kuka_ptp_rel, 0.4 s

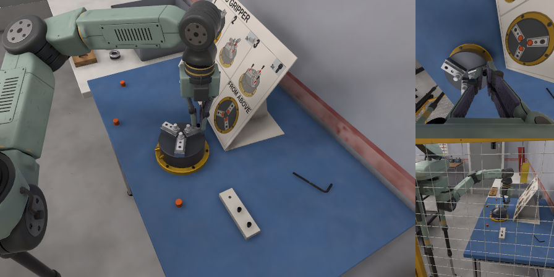R joints -72 107 72 108 67 101 -109, 649 108 103, -1 0 -100, 93 -37 -1, 8. Torso joints 592. Camera 419 -334 601, 33 57 -75, 88 -47 4

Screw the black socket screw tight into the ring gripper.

PTP_REL {A1 0.56, A2 -1.71, A3 -1.15, A4 0.09, A5 1.70, A6 1.28, A7 13.86}
GRIP(0.0)
